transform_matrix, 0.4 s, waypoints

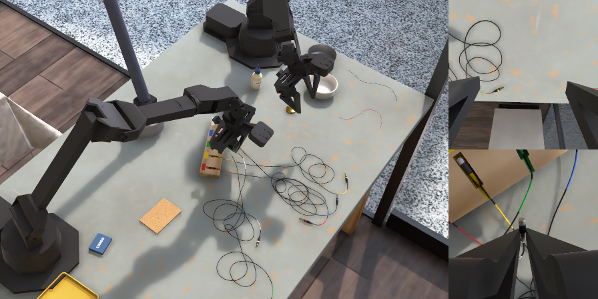R 267 47 49, 11 14 -98, -2 99 14, 4. L 354 234 132, 47 1 -88, 1 100 2, 66. Camera 821 -881 1338, -34 54 -77, 81 59 5
right matrix: -0.994 -0.023 0.108 0.267 -0.008 0.991 0.137 0.047 -0.110 0.136 -0.985 0.049; gripper: 0.004
left matrix: -0.883 0.013 0.469 0.354 0.020 1.000 0.010 0.234 -0.468 0.019 -0.883 0.132; gripper: 0.066

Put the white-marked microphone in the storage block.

right matrix: -0.971 -0.238 -0.001 0.230 -0.232 0.944 0.234 0.110 -0.055 0.228 -0.972 0.048; gripper: 0.002
left matrix: -0.883 0.012 0.469 0.354 0.019 1.000 0.009 0.233 -0.468 0.017 -0.883 0.132
